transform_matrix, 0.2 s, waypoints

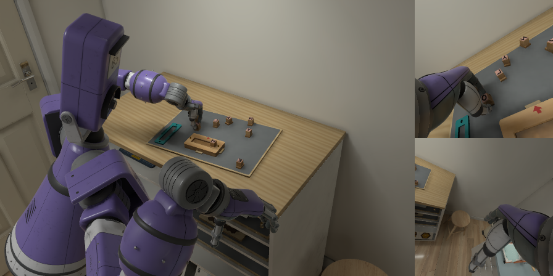R 292 -451 329, 0 0 -100, 100 0 0, 96, tips 15 -12 123, 21 106 124, 4 106 125, -13 107 122. L 512 336 37, 0 0 -100, -77 -64 0, 16, tips 15 -25 124, 15 -69 126, 6 -44 74, -10 -40 66. Base. Camera 52 -919 961, 30 74 -60, 90 -42 -7
right matrix: -0.001 1.000 0.000 0.292 1.000 0.001 0.000 -0.451 0.000 0.000 -1.000 0.329; gripper: 0.096; thumb: 0.015 -0.012 0.123; index: 0.021 0.106 0.124; middle: 0.004 0.106 0.125; ring: -0.013 0.107 0.122
left matrix: 0.644 -0.765 -0.005 0.512 -0.765 -0.644 0.004 0.336 -0.006 0.001 -1.000 0.037; gripper: 0.016; thumb: 0.015 -0.025 0.124; index: 0.015 -0.069 0.126; middle: 0.006 -0.044 0.074; ring: -0.010 -0.040 0.066
base: 0.000 0.000 0.000

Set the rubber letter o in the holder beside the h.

left matrix: 0.638 -0.770 -0.001 0.513 -0.770 -0.638 0.005 0.336 -0.005 -0.002 -1.000 0.035; gripper: 0.017
